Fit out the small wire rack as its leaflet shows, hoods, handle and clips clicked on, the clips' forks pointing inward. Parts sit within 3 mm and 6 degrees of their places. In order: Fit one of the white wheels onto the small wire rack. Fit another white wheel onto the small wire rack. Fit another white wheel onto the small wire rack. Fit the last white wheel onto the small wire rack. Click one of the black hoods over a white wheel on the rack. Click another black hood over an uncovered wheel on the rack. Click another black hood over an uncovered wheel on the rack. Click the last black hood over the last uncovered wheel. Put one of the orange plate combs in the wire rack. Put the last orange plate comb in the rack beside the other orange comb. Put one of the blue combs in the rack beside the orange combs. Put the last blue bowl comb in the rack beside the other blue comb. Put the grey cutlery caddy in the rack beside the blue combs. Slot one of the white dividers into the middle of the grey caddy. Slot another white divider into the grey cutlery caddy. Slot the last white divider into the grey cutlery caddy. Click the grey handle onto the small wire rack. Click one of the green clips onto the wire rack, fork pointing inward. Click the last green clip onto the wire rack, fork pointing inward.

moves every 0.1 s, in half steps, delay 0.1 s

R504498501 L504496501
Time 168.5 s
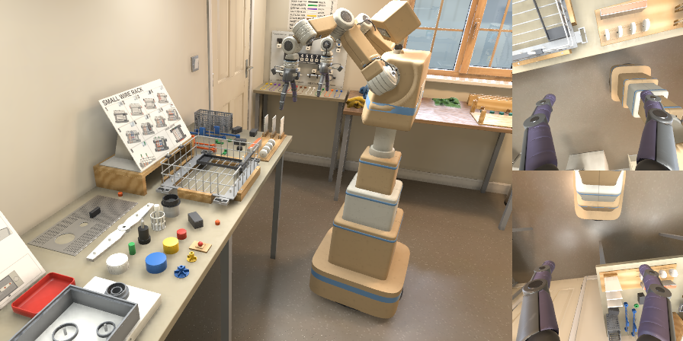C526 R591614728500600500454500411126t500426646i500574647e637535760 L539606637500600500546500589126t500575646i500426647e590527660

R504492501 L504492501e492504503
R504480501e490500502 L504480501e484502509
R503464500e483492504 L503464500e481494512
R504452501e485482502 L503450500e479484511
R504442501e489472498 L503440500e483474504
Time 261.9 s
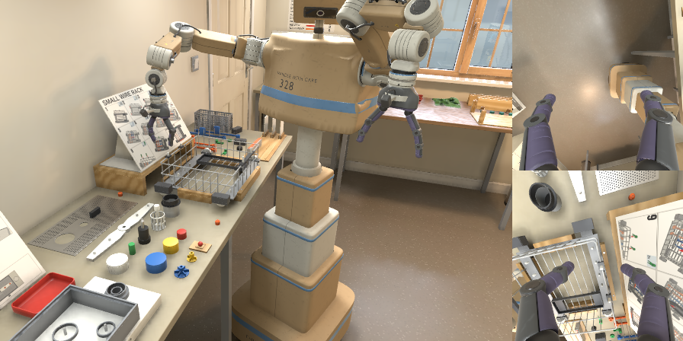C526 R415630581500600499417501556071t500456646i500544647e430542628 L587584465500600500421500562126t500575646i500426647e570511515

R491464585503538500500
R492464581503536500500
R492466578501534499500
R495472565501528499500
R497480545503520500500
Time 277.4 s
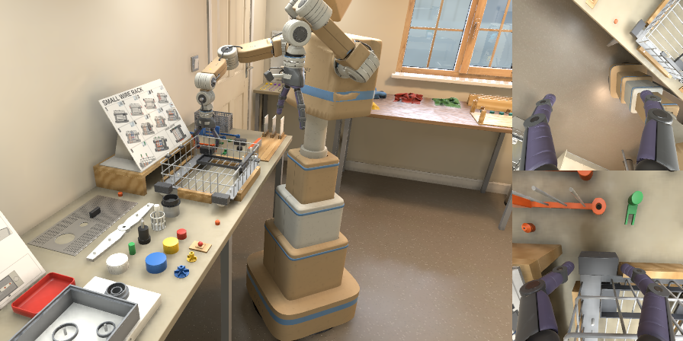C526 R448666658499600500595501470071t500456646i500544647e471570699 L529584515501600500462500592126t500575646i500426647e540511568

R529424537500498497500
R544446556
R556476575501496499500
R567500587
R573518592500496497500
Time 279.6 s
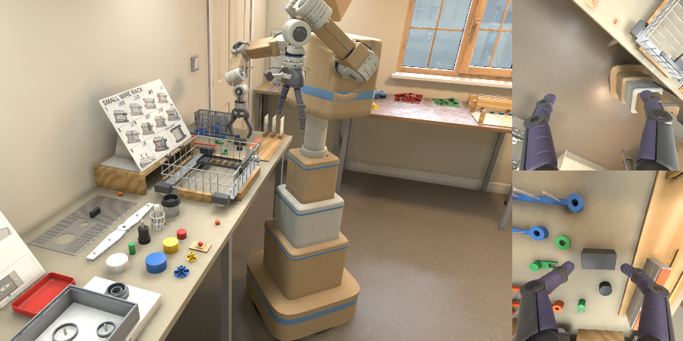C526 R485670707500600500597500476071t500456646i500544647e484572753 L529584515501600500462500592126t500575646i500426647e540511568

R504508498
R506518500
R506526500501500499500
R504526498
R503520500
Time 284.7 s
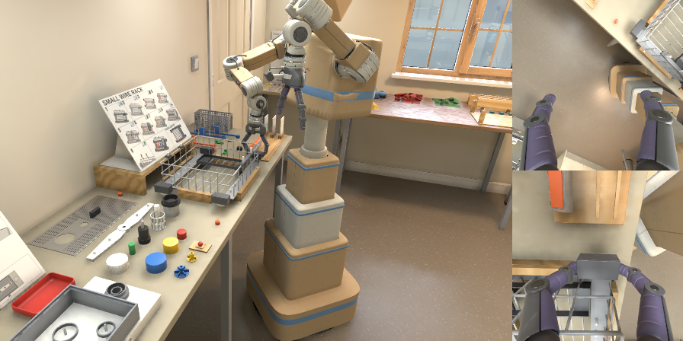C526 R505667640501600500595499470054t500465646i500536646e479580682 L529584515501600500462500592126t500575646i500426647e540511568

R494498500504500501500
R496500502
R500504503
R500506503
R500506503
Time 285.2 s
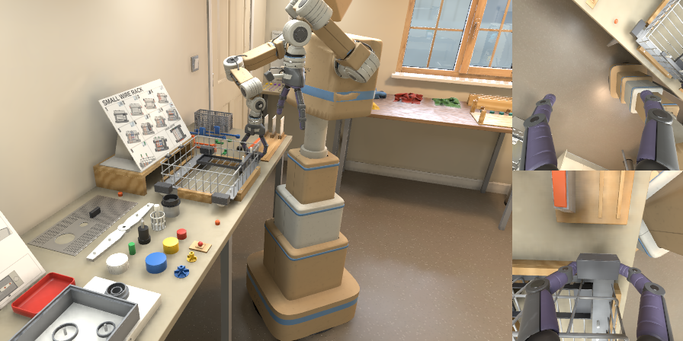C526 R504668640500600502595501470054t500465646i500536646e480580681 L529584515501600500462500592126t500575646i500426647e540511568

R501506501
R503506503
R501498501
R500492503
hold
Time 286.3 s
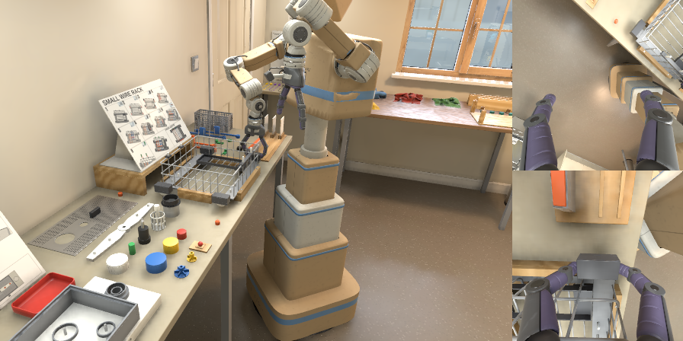C526 R504668640500600502595501470054t500465646i500536646e480581681 L529584515501600500462500592126t500575646i500426647e540511568

R503494503
R503498503
R501500501
R501504501
R501506501
R503508503
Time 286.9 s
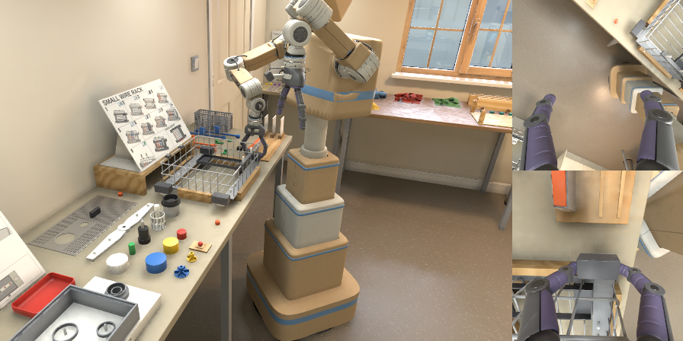C526 R504668640500600502595501470054t500465646i500536646e480580681 L529584515501600500462500592126t500575646i500426647e540511568

R502506504
R500504503
hold
hold
R502500504
R502506504
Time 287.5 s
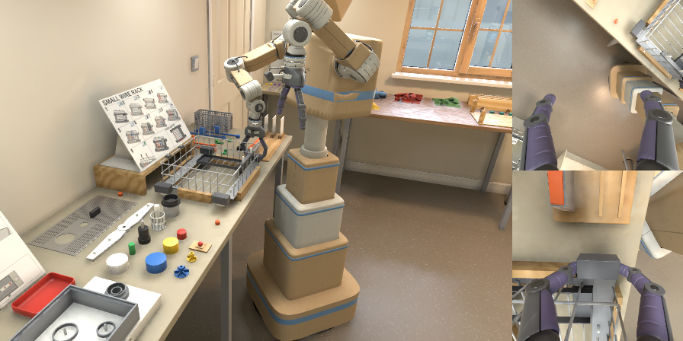C526 R504670640500600502595501470054t500465646i500536646e480581681 L530584515501600500462500592126t500575646i500426647e540511568

R502510504
R502514504
R502518504
hold
hold
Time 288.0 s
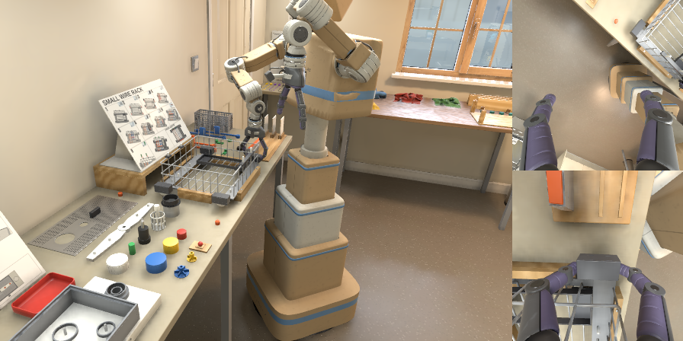C526 R504671640500600502596501470054t500465645i500536646e480582681 L530584515500600500462500592126t500575646i500426647e540511568

R500506503
R500498503
R502496504
R502494504
hold
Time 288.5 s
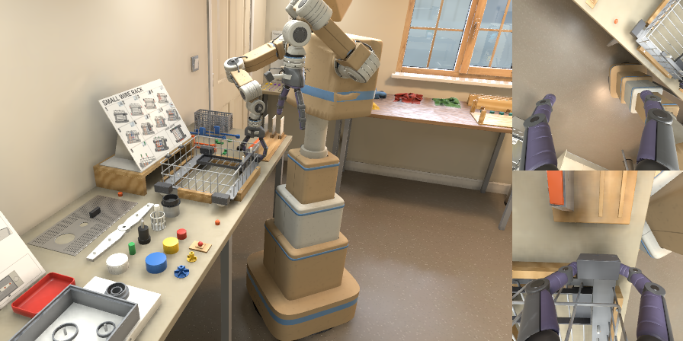C526 R504670640500600502595501470054t500465645i500536646e480582681 L529584515501600500462500592126t500575646i500426647e540511567

R501494501
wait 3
Rt500516496i500475494
Rt500499500i500499500
Rt500498500i500502500
Rt500496500i500504500
Rt500493500i500507500
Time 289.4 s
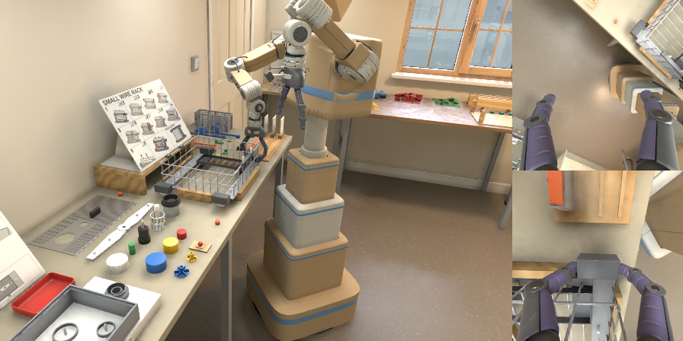C526 R504670640500600502595501470058t500463646i500538646e480582681 L529584515501600500462500592126t500575646i500426647e540511568

Rt500492500i500507500
Rt500495500i500504500
R502498504i500501500
R502490504
R502476504
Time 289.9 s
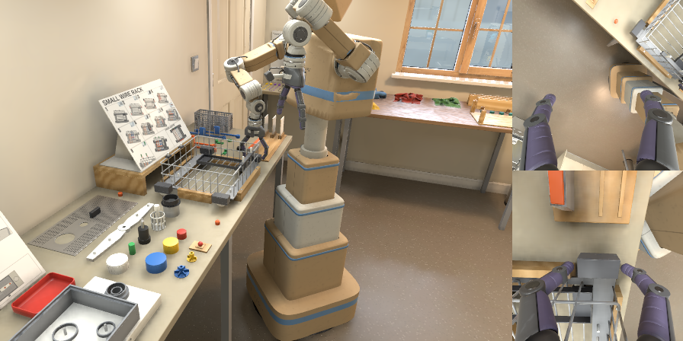C526 R504670640500600502595501470072t500455646i500544646e480581681 L529584515501600500462500592126t500575646i500426647e540511568

R502454504
R499430507500504500500
R494424519503512500500
R486438536505526497500
R480456546507534495500
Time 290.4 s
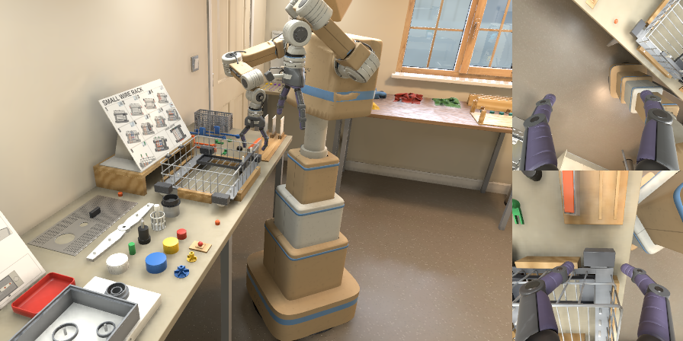C526 R503657641500600502594501467072t500455646i500544646e477574682 L529584515501600500462500592126t500575646i500426647e540511568

R470468548507538495500
R463474542510538495500
R458476529508538494500
R453474514507538495500
R450476498505538494500
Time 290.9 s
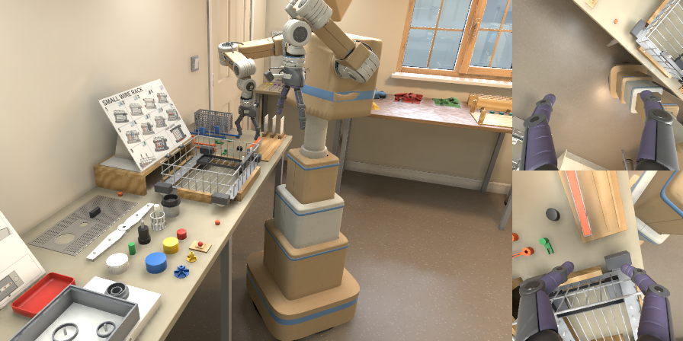C526 R495649652505600507578500438072t500455646i500544646e472565692 L529584515501600500462500592126t500575646i500426647e540511568

R451476486505538494500
R455476476505538494500
R463478472504534496500
R472484477503526497500
R484488485501516499500
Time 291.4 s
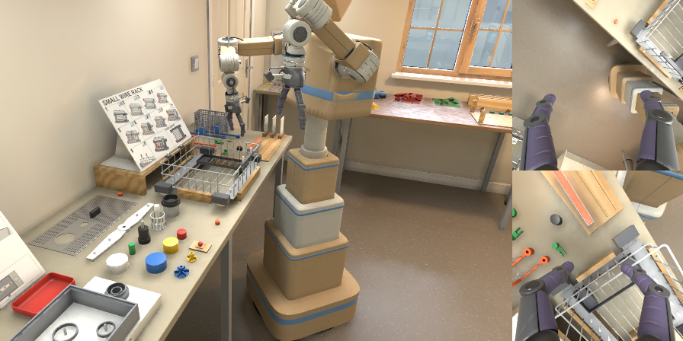C526 R483643648514599509553500415072t500455646i500544646e472560691 L529584515501600500462500592126t500575646i500426647e540511568

hold
R501496501500502500500
R502498504
hold
R502500510500504500500t500512500i500488500
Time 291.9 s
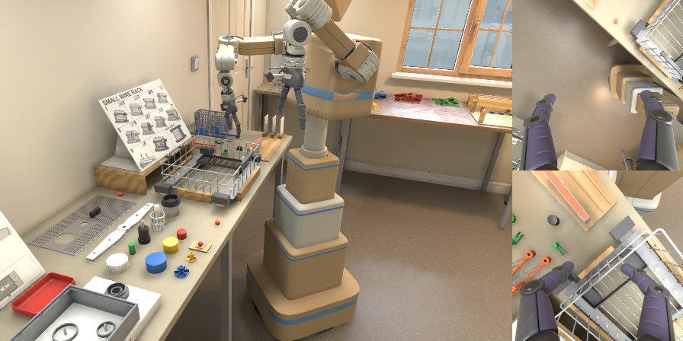C526 R480642645516598509547501412072t500455646i500544646e472558689 L529584515501600500462500592126t500575646i500426647e540511568

R507502522500512497500
R511504539501522496500t500512500i500488500
R511506553503532494500t500502500i500496500
R511508563502538491500t500512498i500482496
R509508567502540491500t500503500i500495499
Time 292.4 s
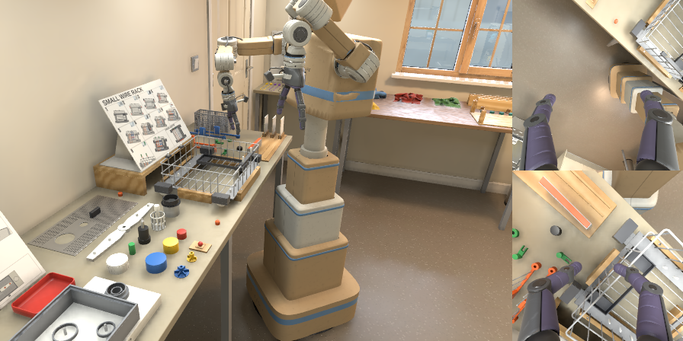C526 R482643652519598507533500406048t500468646i500532647e470561697 L529584515501600500462500592126t500575646i500426647e540511568

R509508567502540491500t500515497i500479495
R508508566501540490500t500498501i500504502
R505508563500538492500
R502508564500538492500
R498508565500538492500
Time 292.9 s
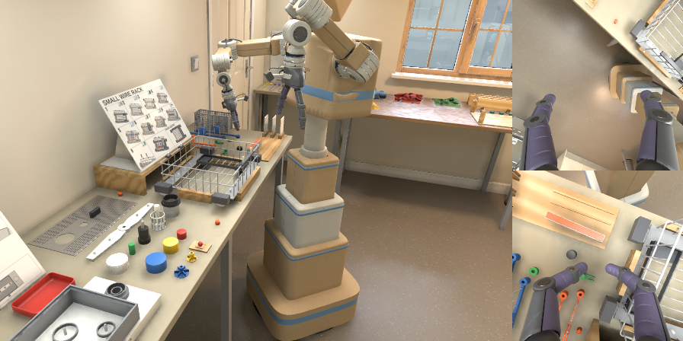C526 R483646669528596499498500400031t500475645i500522646e470565720 L529584515501600500462500592126t500575646i500426647e540511568

R497510567500540492500
R492510566498540490500
R488508564497540492500
R482508562497540492500
R478508558497538495500
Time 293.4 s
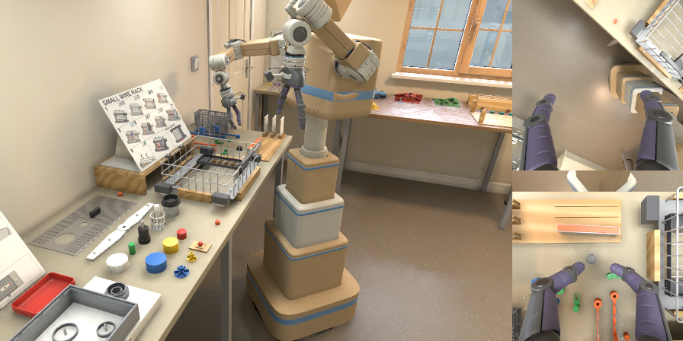C526 R481649685533594487462500407038t500472646i500527647e477568742 L529584515501600500462500592126t500575646i500426647e540511568

R472508555495538493500
R468508554495538493500
R462508549495540493500
R457508542496540496500
R453508538496540496500
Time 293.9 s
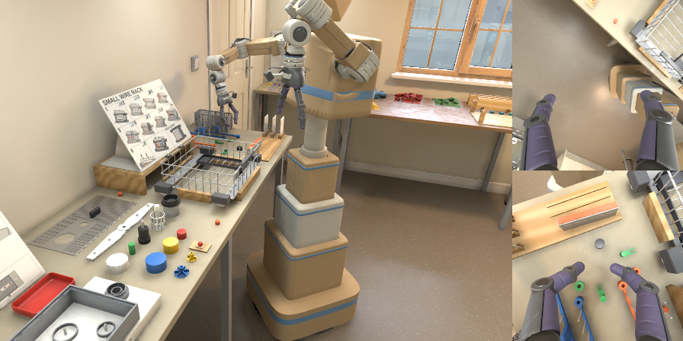C526 R473651699532591472433500426038t500472646i500527647e485567755 L529584515501600500462500592126t500575646i500426647e540511567

R451508531493538496500
R448508526493538496500
R446508521494540497500
R444508517494540497500
R443506513493540499500
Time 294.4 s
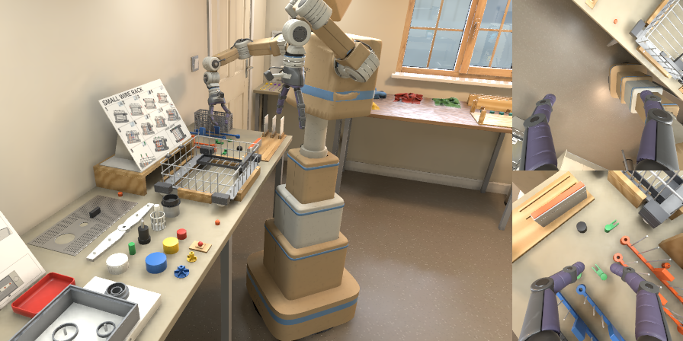C526 R459654707523587457411500454038t500472646i500527647e488569758 L529584515501600500462500592126t500575646i500426647e540511567

R444506509493540499500
R444506506493540499500
R442508502493540499500
R442508499493540502500
R443510497493538502500
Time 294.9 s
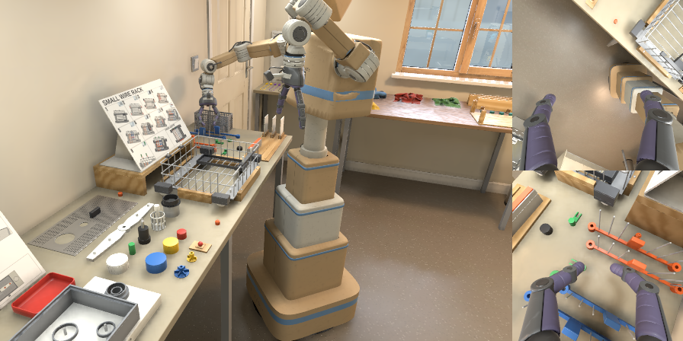C526 R443657709507583445401501488038t500472646i500527647e487572756 L529584515501600500462500592126t500575646i500426647e540511567

R445512496493538502500
R444514493492538503500
R449520494492538503500
R461520495495528503500
R480518495499516501500
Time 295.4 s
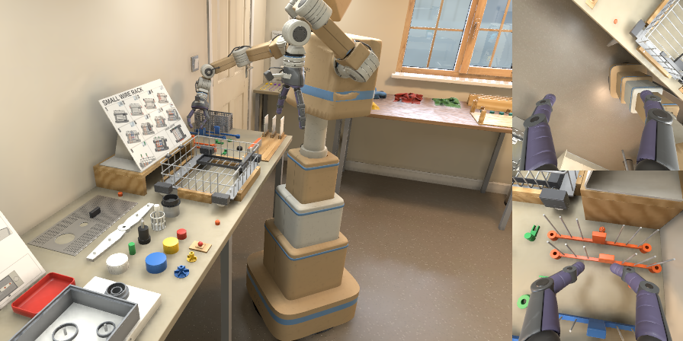C526 R427661709487579440403501522038t500472646i500527647e486578753 L529584515501600500462500592126t500575646i500426647e540511567

R494512497
R501504499
R504498498500502503500
hold
hold
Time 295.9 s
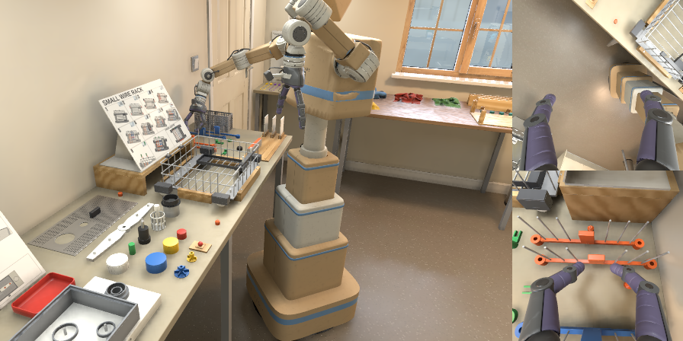C526 R424665708482579441404500529038t500472646i500527647e486581751 L529584515501600500462500592126t500575646i500426647e540511568

hold
hold
R505502497
R507510493
R504520487
R500526482
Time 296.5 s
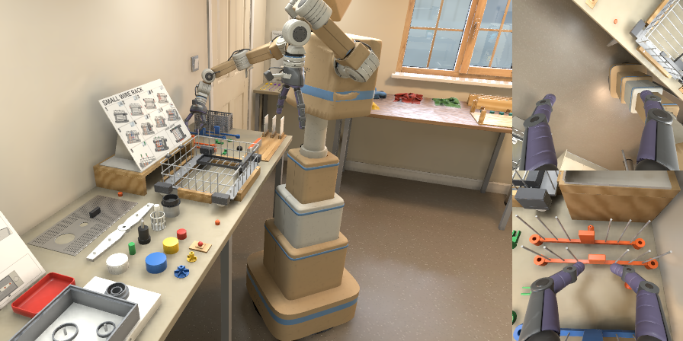C526 R424666708482579441405500530038t500472646i500527647e487582751 L529584515501600500462500592126t500575646i500426647e540511567

R499524477501500499500
R498518482
R499508489
R504502496
hold
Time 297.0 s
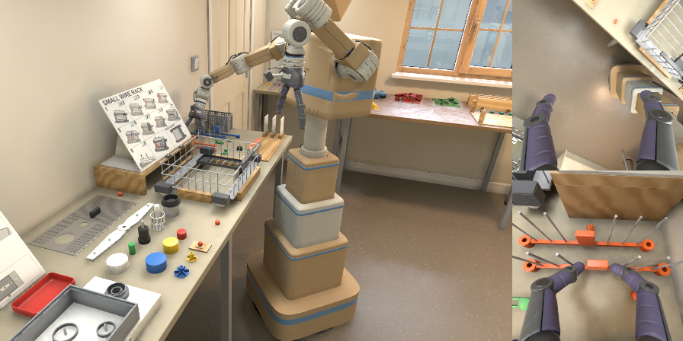C526 R423672704482579441404501530038t500472646i500527647e484585744 L529584515501600500462500592126t500575646i500426647e540511568

R504496498
hold
hold
hold
Rt500504500i500495500
hold
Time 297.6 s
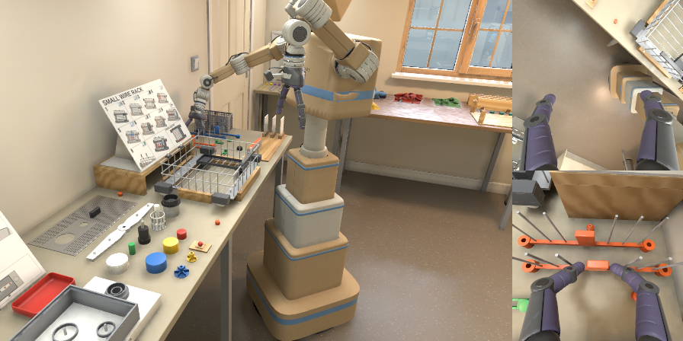C526 R423672703482579441405500530038t500472646i500527647e484585744 L529584515501600500462500592126t500575646i500426647e540511568

Rt500504500i500495500
Rt500504500i500495500
Rt500504500i500495500
Rt500504499i500493498
Rt500513495i500479492
Rt500523490i500466483
Rt500526488i500463480
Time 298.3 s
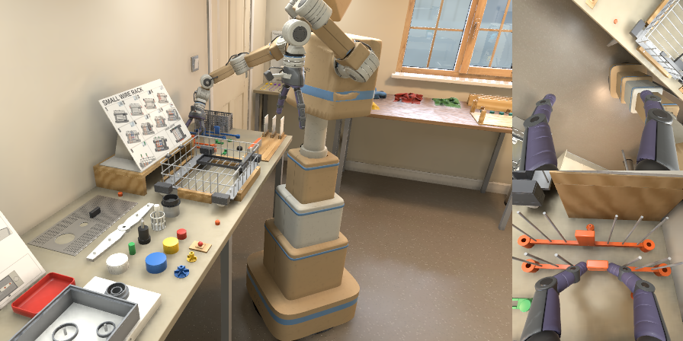C526 R423672704482579441405500530027t500477646i500521647e484585744 L529584515501600500462500592126t500575646i500426647e540511568

Rt500526488i500462479
R506488500i500462480
R507474498
R514452499
R523424502
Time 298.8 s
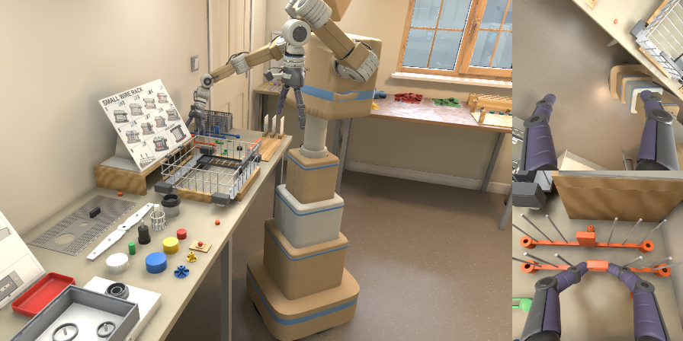C526 R423670703482579441405500530025t500479645i500520646e485584746 L529584515501600500462500592126t500575646i500426647e540511568

R530402503
R536394502
R537388501
R538388499
R537388501
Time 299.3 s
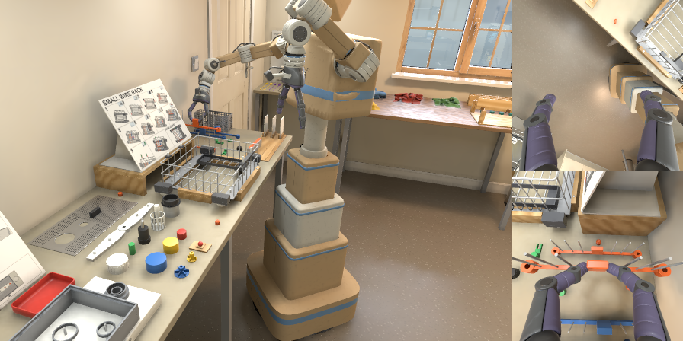C526 R430647704481579442405500530025t500479645i500520646e493573762 L529584515501600500462500592126t500575646i500426647e540511567

R537390501
R535390499
R534396501499498499500
R528414501
R521438500
